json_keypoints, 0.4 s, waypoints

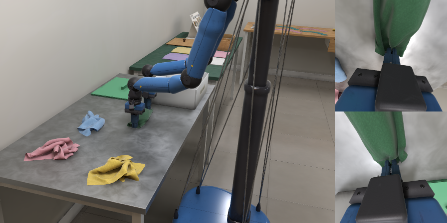R 484 -125 815, 0 1 -100, 100 0 0, 8. L 469 122 815, 0 0 -100, -100 1 0, 3. Base. Camera -140 1739 1612, 24 -89 -38, -96 -27 4
{"right": {"points": [484.5, -126.3, 935.2, 470.1, -125.4, 815.3, 498.1, -125.5, 815.2]}, "left": {"points": [469.6, 122.1, 934.5, 457.7, 122.0, 814.5, 480.9, 121.8, 814.5]}, "base": [0.0, 0.0, 0.000]}

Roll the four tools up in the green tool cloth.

{"right": {"points": [484.5, -125.4, 945.9, 469.9, -125.6, 826.0, 498.2, -125.6, 825.9]}, "left": {"points": [472.3, 121.9, 945.8, 461.7, 121.9, 825.9, 481.7, 121.8, 825.8]}}
